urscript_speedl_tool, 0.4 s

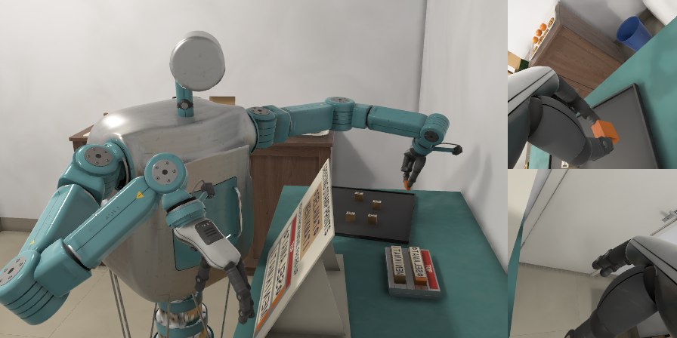R -65 474 733, 0 100 0, 71 0 -71, 96, tips 15 -12 123, 21 106 124, 4 106 125. L 466 566 1507, -21 98 -1, 7 1 -100, 9, tips 15 -29 124, 15 -63 125, 7 -44 63. Base. Camera 650, -1 32 95, 100 3 0

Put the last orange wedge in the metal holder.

speedl(in_tool([0.000, 0.000, 0.000, 0.00, 0.00, 0.00]), a=5) # right
rq_move(0) # right
set_thumb([0.000, 0.000, 0.000]) # right
set_index([0.000, 0.000, 0.000]) # right
set_middle([0.000, 0.000, 0.000]) # right
speedl(in_tool([-0.034, 0.095, 0.007, 0.21, 0.00, 0.94]), a=5) # left
rq_move(255) # left
set_thumb([0.000, 0.000, 0.000]) # left
set_index([0.000, 0.000, 0.000]) # left
set_middle([0.000, 0.000, 0.000]) # left
set_base([0.000, 0.000, 0.000])
